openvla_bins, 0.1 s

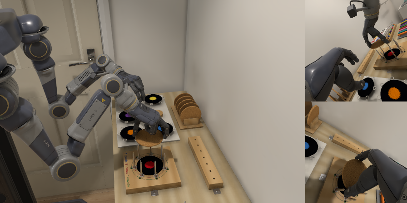R -10 118 913, 3 86 51, 100 1 -7, 94, tips 15 -8 124, 23 100 126, 6 101 125, -10 41 58, -22 41 53. L -69 -5 1066, 42 90 9, -59 20 78, 55, tips 15 -12 124, 24 -82 125, 7 -82 125, -10 -40 66, -21 -39 59. Base. Camera 704, -3 -86 -50

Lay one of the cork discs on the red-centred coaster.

128 135 124 128 128 128 210 128 128 128 128 128 128 128 128 128 128 128 128 128 128 128 126 132 127 134 119 132 166 128 129 128 128 127 128 128 127 128 128 128 128 128 128 128 128 128 128
